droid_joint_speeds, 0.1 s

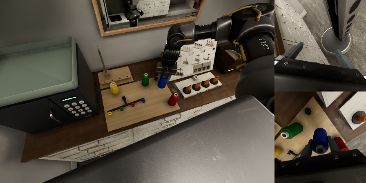R joints 91 48 -113 103 -68 -4 -4, 485 -356 1042, 0 0 -100, -52 -85 0, 48. L joints -32 38 -7 124 -73 -20 134, 123 202 910, -9 -66 -74, -57 65 -51, 110. Torso joints 938. Base. Head -22 57. Camera 115 -26 1621, 50 -20 -84, -37 -93 0

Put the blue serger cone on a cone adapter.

[0.21, 0.46, -0.17, -0.16, 0.01, 0.16, -0.62, 0.66, -0.01, -0.01, 0.00, -0.04, 0.02, 0.00, -0.06, 0.00, 0.011, 0.000, 0.000, 0.00, 0.00, 0.00]
